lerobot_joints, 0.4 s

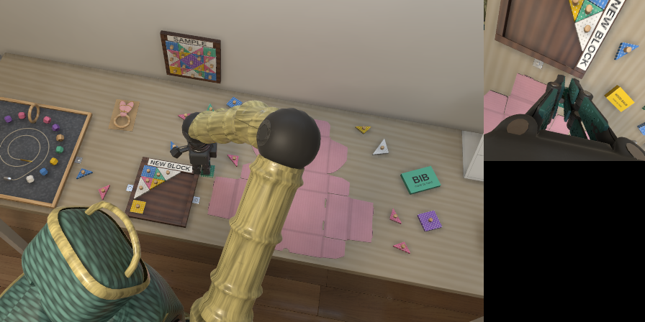R joints 133 -3 41 113 -48 -38 -45, 582 118 892, 0 -1 -100, 88 48 0, 11. Torso joints 606. Base. Camera 22 -312 2251, 42 22 -88, 51 -86 3
{"j1.pos": 133.2, "j2.pos": -2.7, "j3.pos": 41.1, "j4.pos": 112.8, "j5.pos": -48.2, "j6.pos": -38.2, "j7.pos": -44.7, "grip.pos": 9, "t1.pos": 606.1, "forward.pos": 0.0, "left.pos": 0.0, "turn_left.pos": 0.0}

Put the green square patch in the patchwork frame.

{"j1.pos": 132.9, "j2.pos": -11.1, "j3.pos": 42.2, "j4.pos": 112.0, "j5.pos": -46.2, "j6.pos": -33.3, "j7.pos": -36.0, "grip.pos": 6, "t1.pos": 606.2, "forward.pos": 0.0, "left.pos": 0.0, "turn_left.pos": 0.0}
